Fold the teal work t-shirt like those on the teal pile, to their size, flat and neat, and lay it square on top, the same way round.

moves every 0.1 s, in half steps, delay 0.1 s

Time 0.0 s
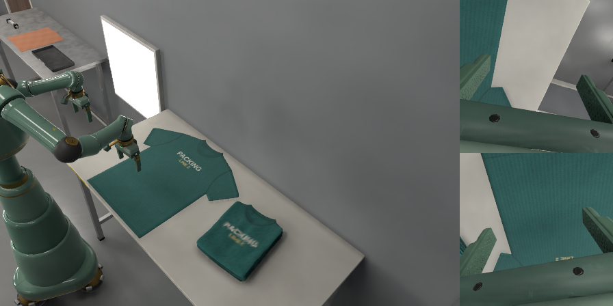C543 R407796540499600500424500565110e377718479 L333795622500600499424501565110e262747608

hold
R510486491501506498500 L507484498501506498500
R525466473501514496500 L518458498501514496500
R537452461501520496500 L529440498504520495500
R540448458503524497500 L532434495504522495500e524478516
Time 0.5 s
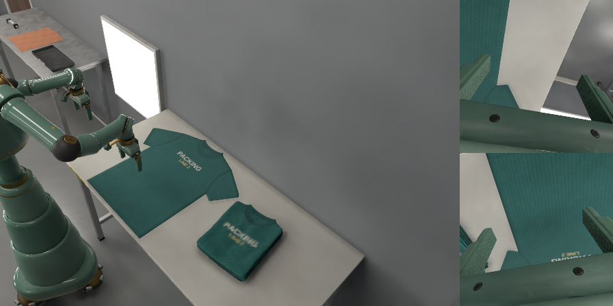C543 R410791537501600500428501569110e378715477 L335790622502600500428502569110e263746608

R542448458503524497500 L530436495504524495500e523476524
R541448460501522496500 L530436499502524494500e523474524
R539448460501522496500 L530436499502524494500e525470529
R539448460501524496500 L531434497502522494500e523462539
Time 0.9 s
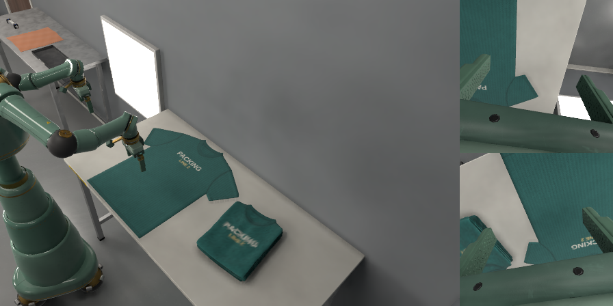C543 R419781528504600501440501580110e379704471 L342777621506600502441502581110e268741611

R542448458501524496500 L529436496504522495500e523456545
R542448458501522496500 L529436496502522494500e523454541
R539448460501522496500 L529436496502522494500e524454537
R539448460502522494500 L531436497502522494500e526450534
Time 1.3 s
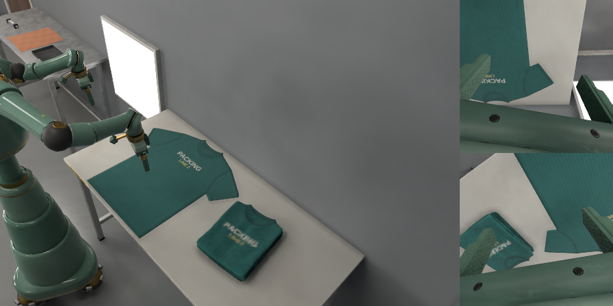C543 R428770520507600502455501589110e379693467 L348763621511599503455502589110e273733620

R539448460504524495500 L531436497502524494500e525448529
R540448458503524497500 L529434496502524494500e524446527
R540448458501522496500 L530434495502524494500
R540448458501522496500 L529436496502522494500
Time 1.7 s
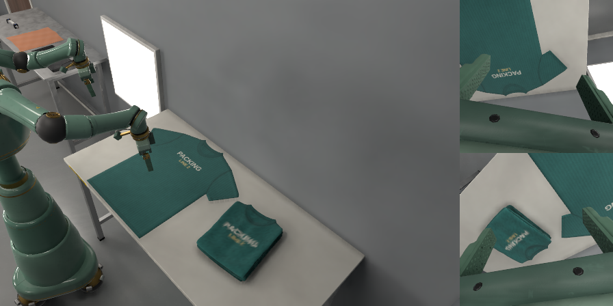C543 R436760511510599503471501596110e379683465 L355750620515599503471501596110e278722626

R540448458501524496500 L530434495502522494500e523444513
R539448460501524496500 L530436495504522495500e521442512
R529460470501516496500 L522452498504518495500
R514482486 L509476499
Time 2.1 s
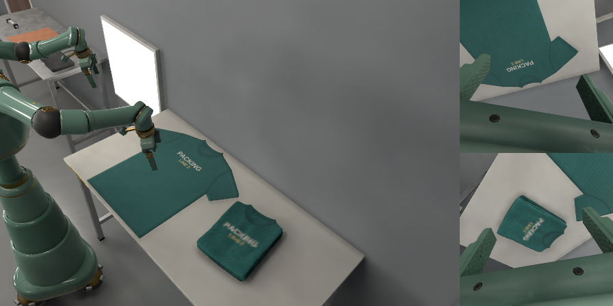C543 R445749503513599502487500599110e378677464 L361737619519598503486500599110e284711628

R501496496
hold
hold
hold
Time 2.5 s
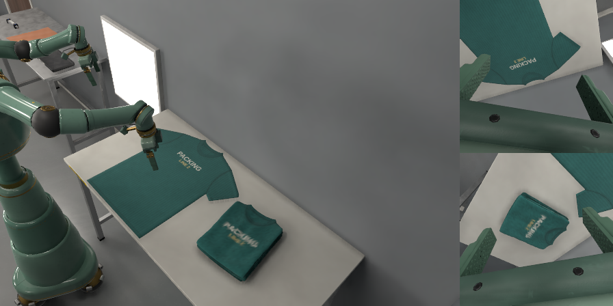C543 R446748502514599502488500599110e378676464 L362735619520598503488500599110e285709628

hold
R500502500 L500504500
R500508500e500510500 L500510500e499506504
R500516500500502500500e500518500 L498516499e499510508
R498524499e500524500 L498522499e498516510
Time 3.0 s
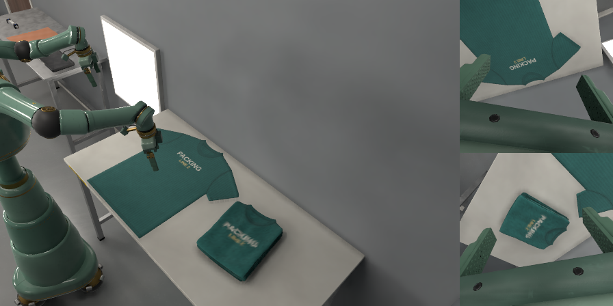C543 R446749502514599502488500599110e378677464 L362737619520598503488500599110e285709628

R498530499e500528500 L500528500e498522510
R497536501e500536500 L500536500e499530508
R499542502e500542500 L500542500e499536508
R500546500e500546500 L500546500e497540507
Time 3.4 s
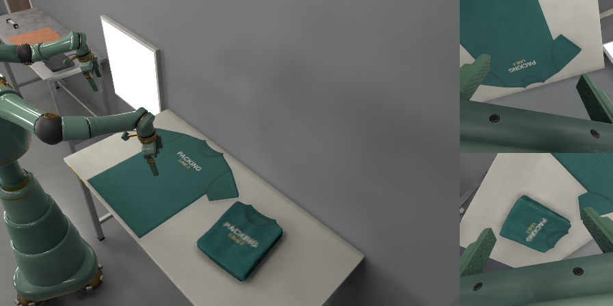C543 R446756502514599502488500599110e378683464 L362744619520598503488500599110e284714630

R500554500e502548501 L498554499e497544507
R500554500e502548501 L498556499e495546507
R498548499e502544501 L498550499e498542506
R498542499e500538500 L500542500e500540506
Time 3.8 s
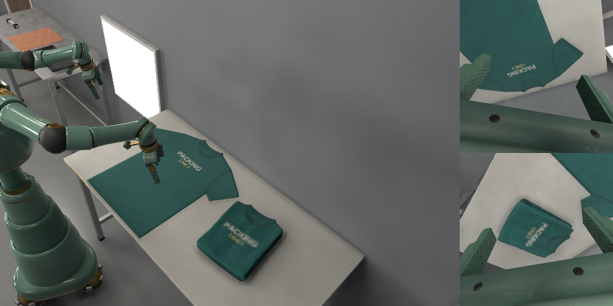C543 R446768502514599502489500599110e378693465 L362755619520598503488500599110e284723632

R500542500e500538500 L500542500e500540506
R498546499e501542503 L497546501e500542506
R500540500e500538500 L500540500e500540506
R500544500e501540503 L500544500e500542506
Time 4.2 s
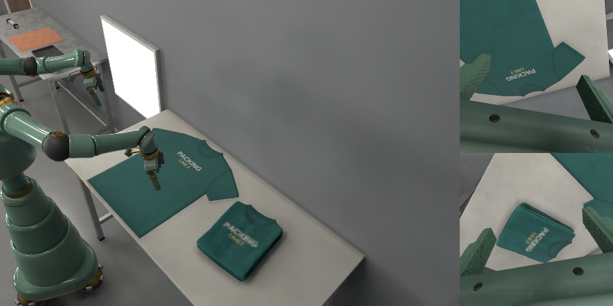C543 R446777502514599502489500599110e378702465 L362765619519598503488500599110e284731633

R498548499e501542503 L498548499e500544506
R497546501e501540503 L498546499e500542506
R499538502e501536503 L500540500e502538507
R500542500e501538503 L499542502498500499500e502540507
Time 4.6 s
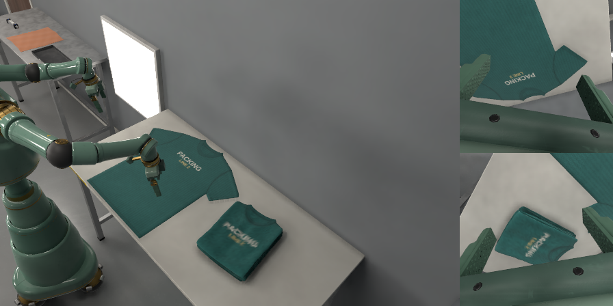C543 R446786502514599502489500599110e379710465 L362774619520598503488499599110e284740634

R498540499e501534503 L499540502e501540509
R498542499e501534503 L498542499e502540507
R498542499e501536503 L498542499e502540507
R500542500e503536503 L498542499e502538507
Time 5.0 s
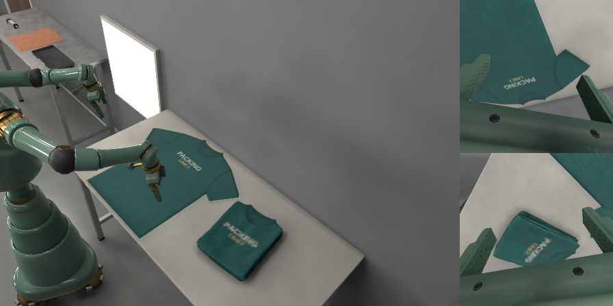C543 R446795502514599502489500599110e379717466 L362783619520598502488500599110e284748636

R500538500e502532505 L500538500e503536508
R500540500e502532505 L500540500e503538508
R497542501e502534505 L500542500e503540508
R498540499e502532505 L498542499e503540510
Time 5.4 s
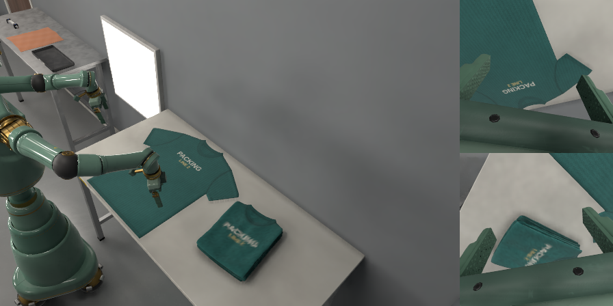C543 R446804502514599502489500599110e379724466 L362792619520598502488500599110e284756637

R500542500e502534505 L498544499e503540510
R500540500e502532505 L497540501e503538510
R500538500e502530505 L499536502e503536510
R498540499e502530505 L500540500e505536510
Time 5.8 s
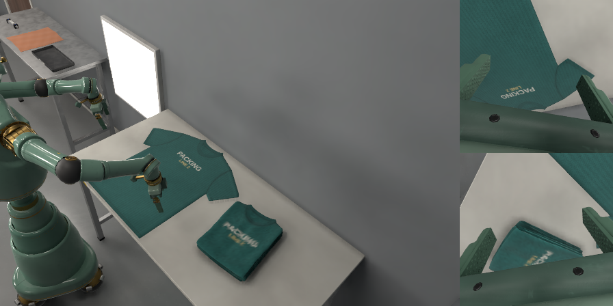C543 R446813502514599502489500599110e380731467 L362800619520598502488500599110e284765639

R497540501e502532505 L500542500e505538510
R498542499e502532505 L498542499e505540510
R500538500e502530507 L498538499e505536510
R500540500e503530508 L500540500e504536512
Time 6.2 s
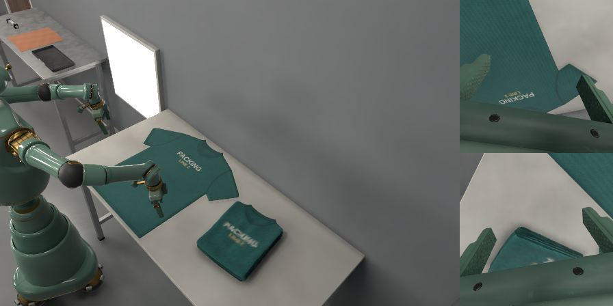C543 R446821502514599502489500599110e380737468 L362809619520598502488500599110e285773642

R500540500e503530508 L500540500e506536513
R498544499e503534508 L498544499e506538513
R498542499e502532507 L500542500e505538515
R498544499e503534508 L500544500e505538515
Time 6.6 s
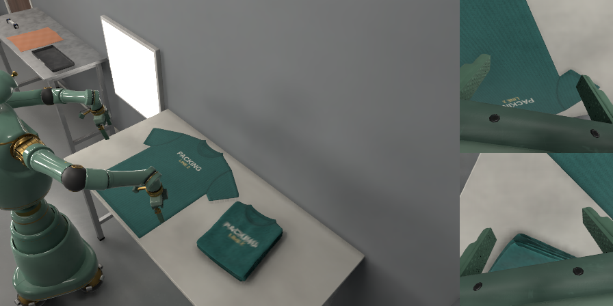C543 R446830502514599502489500599110e380744470 L362818619520598502488500599110e286780644

R500542500e503532508 L498542499e505536515
R500540500e503530508 L498540499e505534515
R498538499e503530508 L498540499e505532515
R498538499e503530508 L498538499e507530516
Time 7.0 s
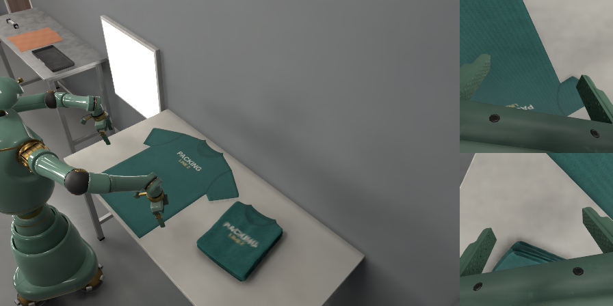C543 R446839502514599502489500599110e381750471 L362827619520598502488500599110e287788647

R500536500e501526509 L500534500e506526517
R498530499e501524509 L500530500e508524518
R498524499e499520508 L498524499e507518516
R498516499e500514504 L498516499e504506512
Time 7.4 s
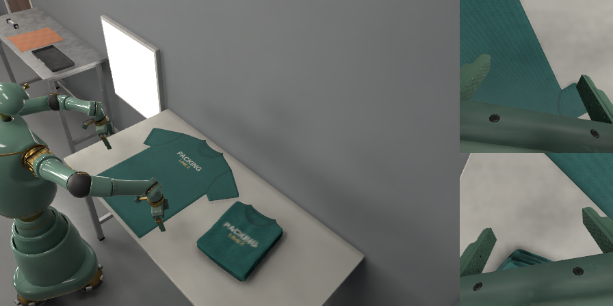C543 R446846502514599502489500599110e381756473 L362834619520598502488500599110e288794651

R500510500e501510503 L498510499e502496507
R498504499 L499504497e500494504
R498502499
hold
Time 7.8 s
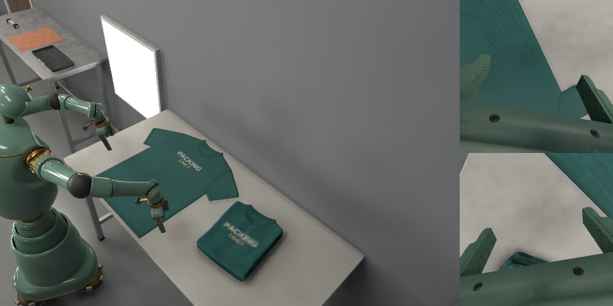C543 R446848502514599502489500599110e381758474 L362835619520598502488500599110e289794653

hold
B500499501
B499497504
B497494509
B495491515
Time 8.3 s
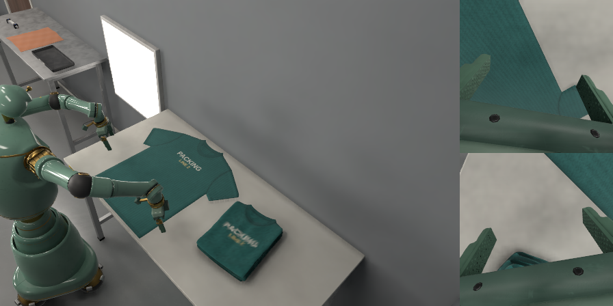C543 R446848502514599502488500599110e382758474 L362835619520598502488500599110e288794653

B493488520
B492484525
B491481530
B490478535
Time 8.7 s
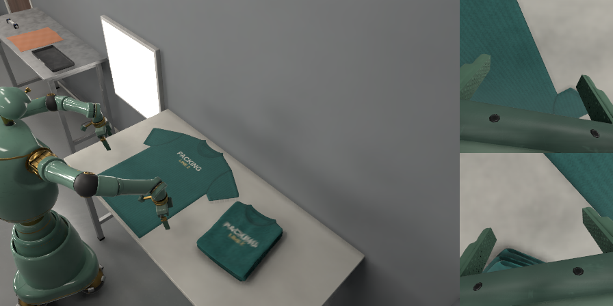C543 R450848507514599502483500599110e388758475 L360835619519598503482500598110e285794648

B488475539
B486473544
B485470548
B485467551
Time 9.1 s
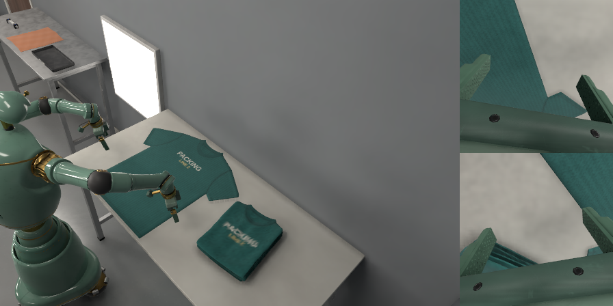C543 R458848518513599504472500596110e399758479 L356836619519598505471500596110e278794640

B484465555
B483464557
B482461560
B482459563
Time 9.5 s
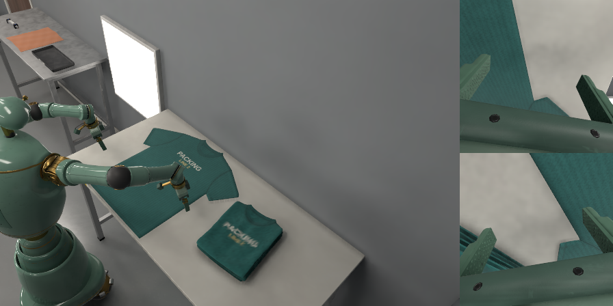C543 R467848534512599506457500590110e415758487 L350836618518598508457500590110e270794627

B481458565
B481458566
B481457568
B480456569
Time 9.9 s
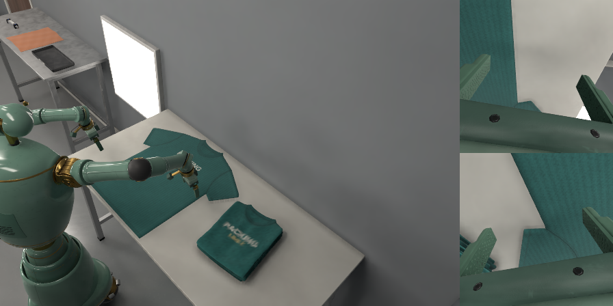C543 R474848555511599508441500581110e432758499 L344836616516598511441500581110e264794609

B480456569
B480456569
B480456568
B480457568
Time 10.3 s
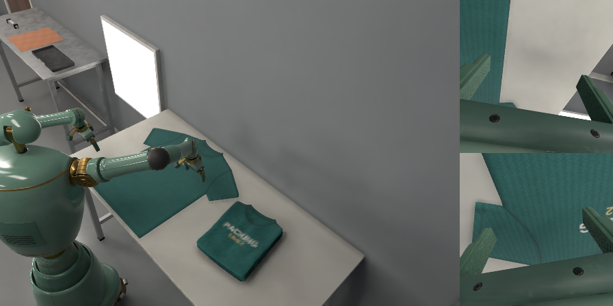C543 R478848578509599510427500568110e447758515 L338835612513598514426500567110e260794590

B481457567
B481458564
B482460562
B482462560
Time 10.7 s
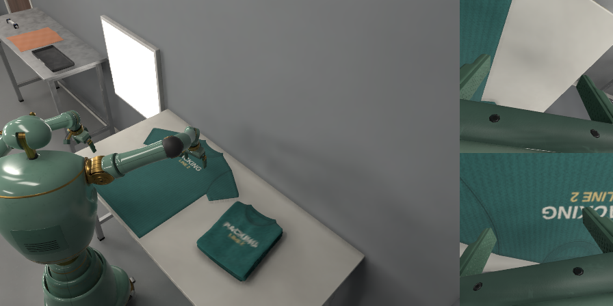C543 R476848601507599512415500552110e459758533 L332835608511598517415500552110e261794571

B483464558
B484465555
B485467551
B486470547
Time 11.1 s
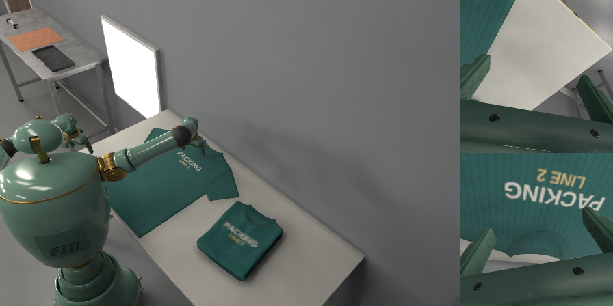C543 R472848621505599513407500537110e466758551 L329835603508598518407500537110e264794555

B487473543
B488475539
B489478534
B491481530
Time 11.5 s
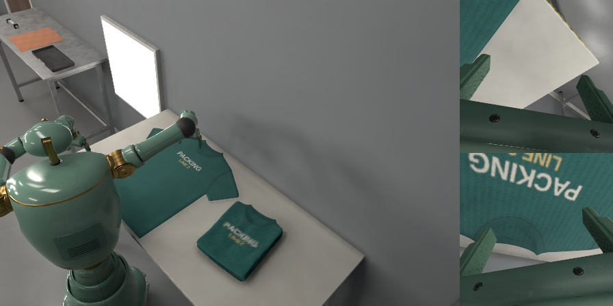C543 R466848635503599513403500525110e469758564 L326836599505598519403500525110e268794543

B492485525
B494488520
B495491514
B497494509
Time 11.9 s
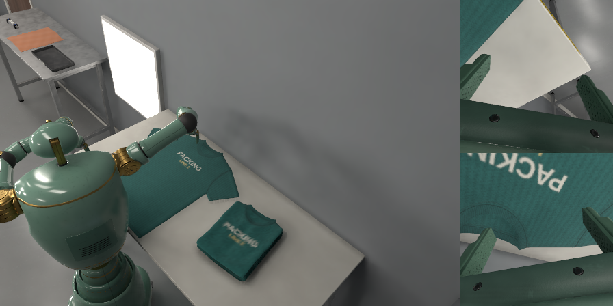C543 R462848643502599513402500518110e470758573 L325836596504598519402500517110e272794536

hold
hold
hold
hold
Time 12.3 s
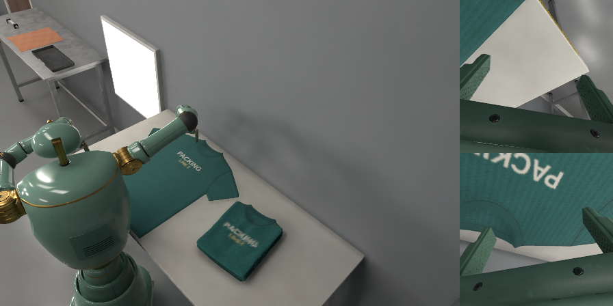C543 R461848644502599514401500516110e470758575 L325836596503598519401500516110e273794535

hold
R501502503 L504502495500502500500
R502504507500502500493 L508508490499504502493
R503508514503506499500 L515516484497510501500
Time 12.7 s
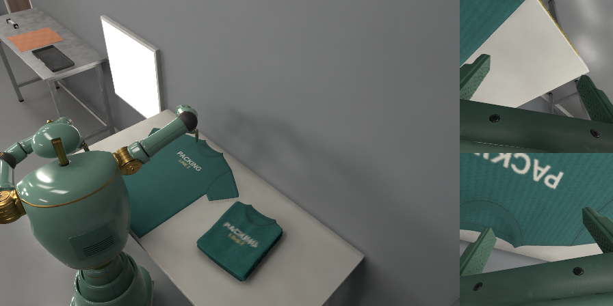C543 R461848645502599514401500516110e470758575 L325836596503598519401500516110e273794535

R504512523503508499484 L521522478495514502491
R505518530503510499500 L529530470495518502500
R508522535504512500490 L536536463494522504490
R509524542505514498500 L540542458492526503500
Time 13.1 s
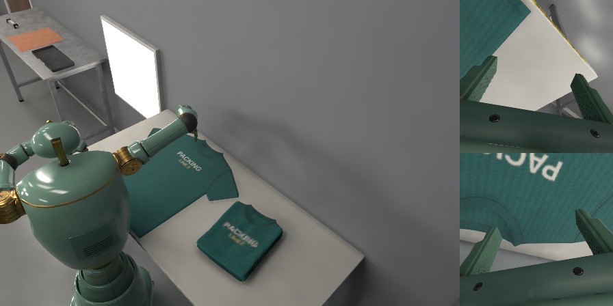C543 R462851649504599514402500521094e470763577 L329840591503599516403499525094e274796535

R508524546505514498489 L543546455492528503489
R509528549507516498500 L547550452492530503500
R511528549507516498489 L547550450492530505489e527536502
R514530546507516498500 L547548452492530505500
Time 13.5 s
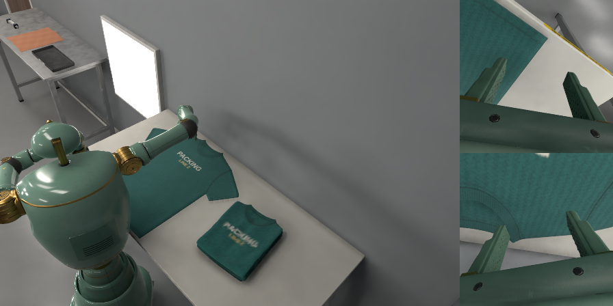C543 R463856658506598517405500531073e470776582 L338850582504599511410498544073e277802535

R512530546505516498492 L546548454492528505492
R509526544505516498500 L541544456492526503500
R506524541505514498494 L538540459492524503494
R507518533506510496500 L530532467493520502500
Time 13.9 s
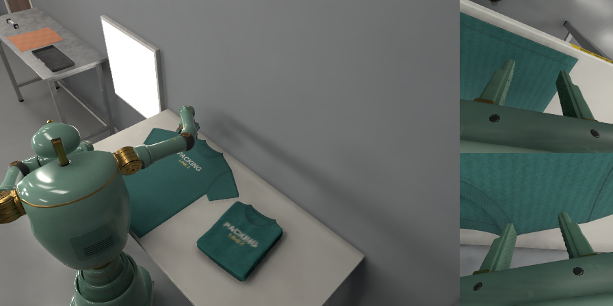C543 R466863668509598520409500542054e465799585 L348860573501600504421498561054e283809535

R504516527503508497500 L525526473495518502500
R503508520503506497500 L516518481497512501500
R499506513503504499500 L511510487497508501500
L505504493
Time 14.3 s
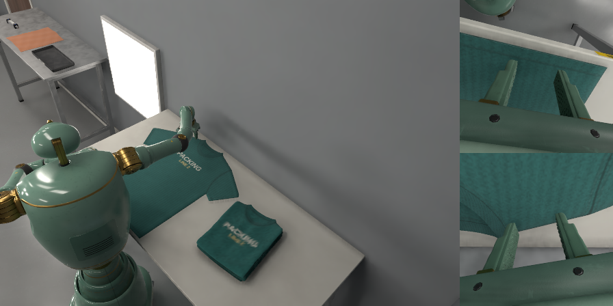C543 R467866674511597521412500548048e457805590 L353866567500600501430500571048e287812535

R501498503501500498497 L503502497500500500497
R500496500501500498497 L500500500500500500497
R498498499 L498498499500500500500
hold
